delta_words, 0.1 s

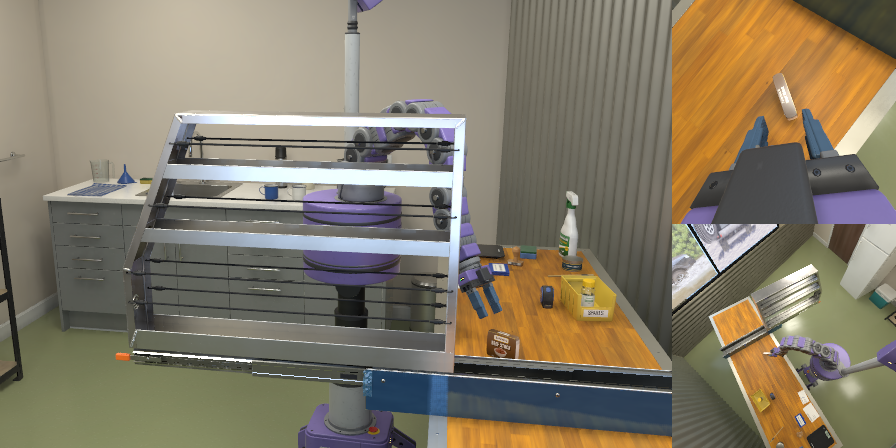R 429 681 1703, 36 81 -46, -79 1 -61, 50. Base. Camera 800, 0 25 97, 100 0 0

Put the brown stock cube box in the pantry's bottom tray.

R right 1 down 3 near 3 ccw 1
